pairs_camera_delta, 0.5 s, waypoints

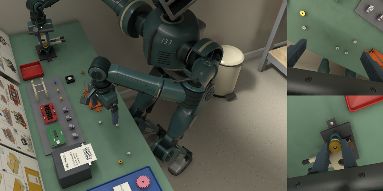R -493 -263 1529, -2 69 73, -95 21 -22, 24. L -142 60 1115, -2 69 72, -68 -54 50, 110. Base. Camera 1839, 2 -69 -72

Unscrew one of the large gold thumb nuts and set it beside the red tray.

R: position x=+2 y=+2 z=-1 rotation rx=+1.0 ry=-44.4 rz=-47.2 grip=-12 | L: position x=+0 y=+0 z=+0 | base forward=+0 left=+0 turn_left=+0.0
